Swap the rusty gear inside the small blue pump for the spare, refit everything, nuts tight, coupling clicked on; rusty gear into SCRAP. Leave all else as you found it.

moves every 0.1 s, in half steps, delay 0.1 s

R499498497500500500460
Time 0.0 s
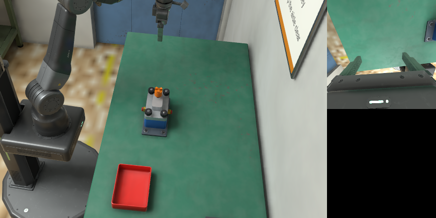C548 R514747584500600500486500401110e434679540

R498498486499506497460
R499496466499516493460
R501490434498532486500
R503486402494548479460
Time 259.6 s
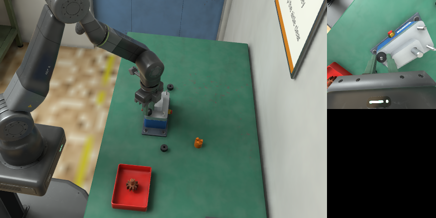C548 R503769488500600500571500571027e444640473

R498498499500616500500
R499498497501616498500
R497498496501616498500
R496498498501616498500
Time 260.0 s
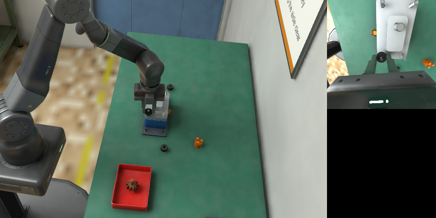C548 R503769488500600500600500491027e444640473

R496498498500616500500
R496498498500616500500
R496498498500616500500
R496498498500616500500
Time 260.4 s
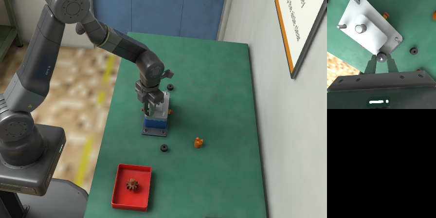C548 R503769488500600500557500418027e444640473

R496498498501616498500
R496498498501616498500
R496498498500616500500
R496498498502616501500
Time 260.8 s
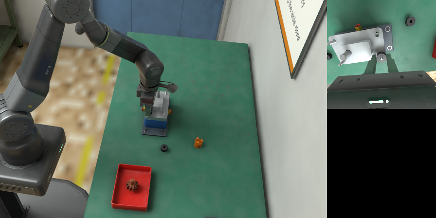C548 R503769488501600500474500404027e444640473

R496498498502616501500
R496498498502614501500
R498498499501612498500
R498498499501590498500
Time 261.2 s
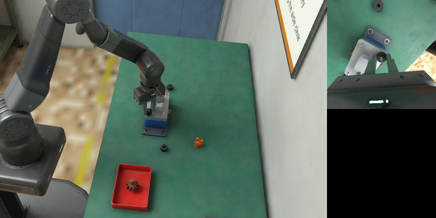C548 R503769488500600500409500458027e444640473

R498498499501556498500
R498498499503538499500
R496498498500536500500
R496498498500530500500
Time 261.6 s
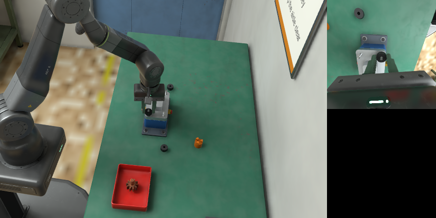C548 R503769488500600500400500498027e444640473

R498498499500498500500
hold
hold
hold
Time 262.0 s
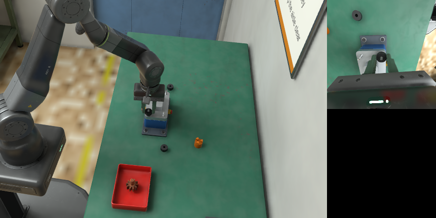C548 R503769488500600500400500502026e444640473

hold
R498498499500514500500
R498498499500526500500
R497498496500522500500
R497498496
hold
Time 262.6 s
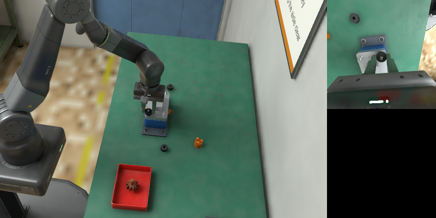C548 R503769488500600500401500512027e444640473

R497498496500506500500
hold
hold
R496498498500504500516
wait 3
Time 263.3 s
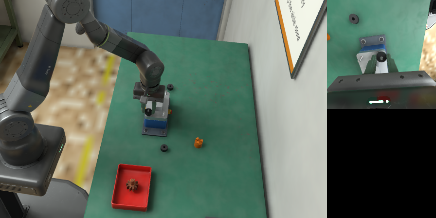C548 R503769488500600500401500513027e444640473

R499498497
hold
R498496499
R498478499
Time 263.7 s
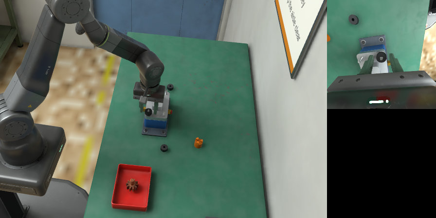C548 R503769488500600500401500514043e444640473

R499458502500498500500
R504448511500488500500
R510450529500470500500
R524466561500440500500
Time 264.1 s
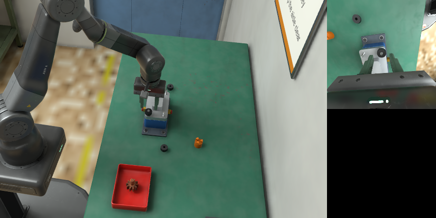C548 R503761489500600500401500511043e440637471

R535484588500414500500
R541496602500402500500
R542500605500398500500
R540514604500398500500
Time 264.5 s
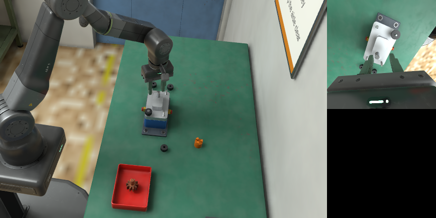C548 R511757507500600500411500454043e442641479

R540530602502400501500
R538552592502408501500
R534568581501420498500
R526578566501434498500
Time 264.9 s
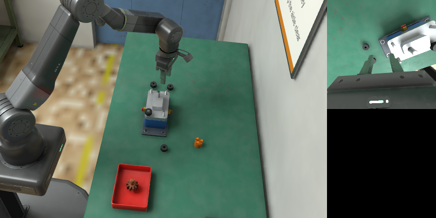C548 R520764529499600500465500406043e451654493

R518574553503448499500
R512556535503464499500
R508534520501478498500
hold
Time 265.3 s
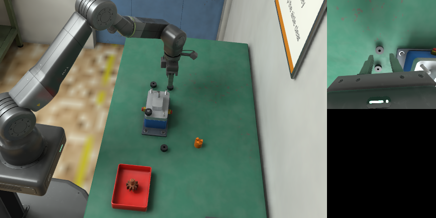C548 R525779541500600500505500400043e458668503

R499502502500498500500
hold
hold
hold
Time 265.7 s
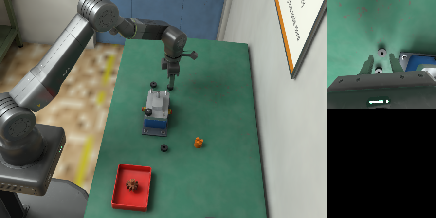C548 R526781542500600500510500400043e459670504

R498514495
R501530494
R500532496
R499524497
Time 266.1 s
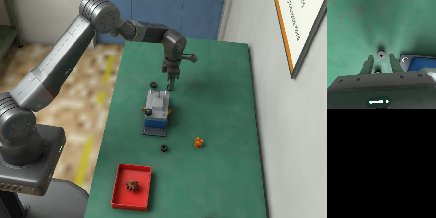C548 R526786542500600500510500400043e460672505

R496514498
R498502499
hold
hold
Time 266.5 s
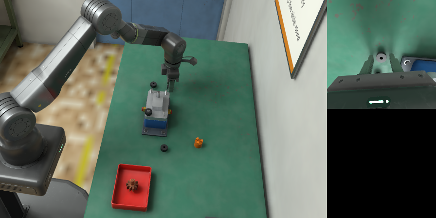C548 R526788542500600500510500400043e461674506

R499498497501500498460
R499498497501500498460
R498498499500500500460
hold
R498498499500500500473
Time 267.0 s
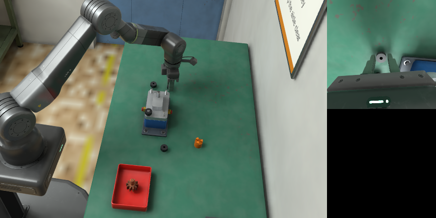C548 R526788542500600500510500400027e461673505

hold
R498494499
R498476499
R497454496500496500500
R494436481500472500500
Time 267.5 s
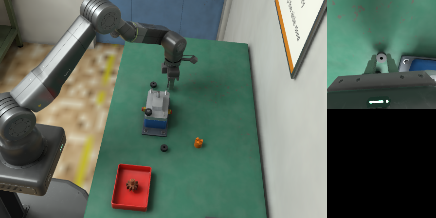C548 R526785542500600500510500401027e461672505

R492428467500444500500
R489432455500418500500
R488440447500400500500
R487444445500392500500
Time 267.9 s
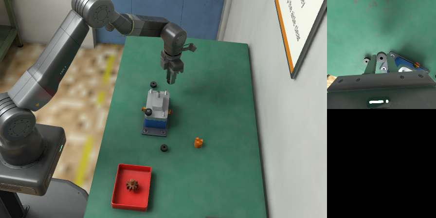C548 R524771534500600501555500417027e456662499

R485444444498392499500
R486446442498392499500
R487448445498394499500
R490458453500406500500
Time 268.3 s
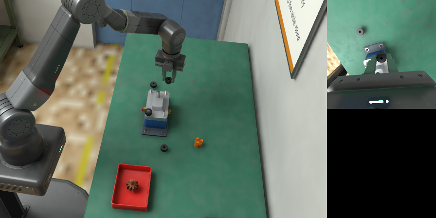C548 R522759522501600501599500483027e451652490

R492472463500422500500
R493498474498450499500
R494520484498476499500
R496532494
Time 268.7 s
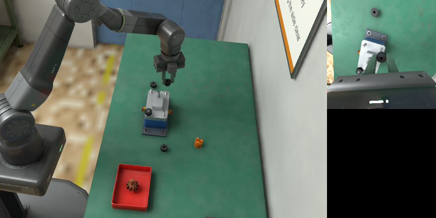C548 R520756515501600500595499531027e448647484

R499532497
R498518499
R496504498
R496498498
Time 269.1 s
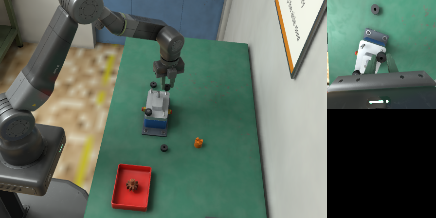C548 R520762515501600500594499533027e450649485

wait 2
R498500499
R497502501
R497506501
R498508499
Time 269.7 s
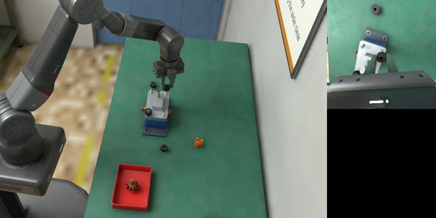C548 R520762515501600500594499533027e450649486

R498508499
R498508499
R498508499
R498508499
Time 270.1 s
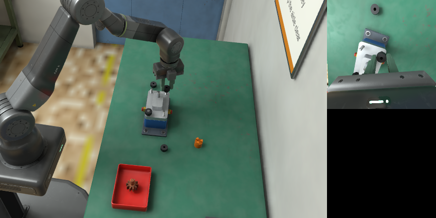C548 R520765516500600500594500533027e451650486

R498506499
R498508499
R498508499
R498508499
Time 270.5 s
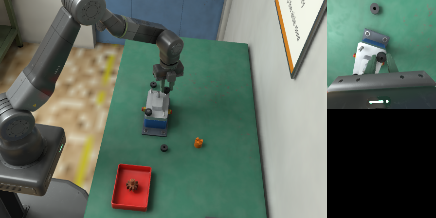C548 R520767516501600500594499533027e452651487

R498506499
hold
hold
R498502499502542501500
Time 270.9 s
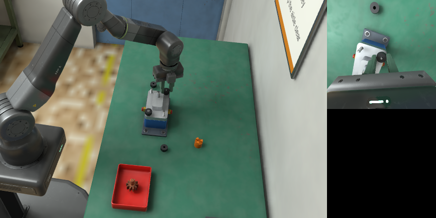C548 R520768515500600500594500533027e453652487

R498502499502586501500
R498502499500604500500
R498502499500604500500
R498502499502604501500
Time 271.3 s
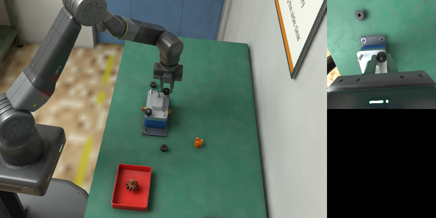C548 R520768515500600500599500483027e453652487

R498502499502606501500
R498502499500606500500
R498502499500604500500
R498502499503604499500
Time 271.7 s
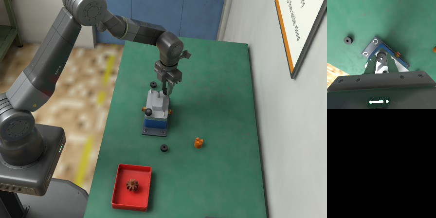C548 R520768515500600500558500419027e453652487

R498502499503598499500
R498502499500562500500
R498502499500524500500
hold
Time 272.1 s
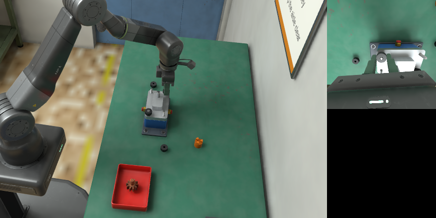C548 R520768516500600500498500400027e453652487

hold
R498498499
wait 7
R498498499500500500510
R498500499500500500507
R498502499502494501500
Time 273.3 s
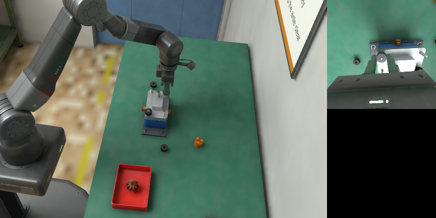C548 R520768516500600500495500400027e453652487

R498500499500476500500
R500498496500452500500
R499494497500420500500
R497496496500398500500
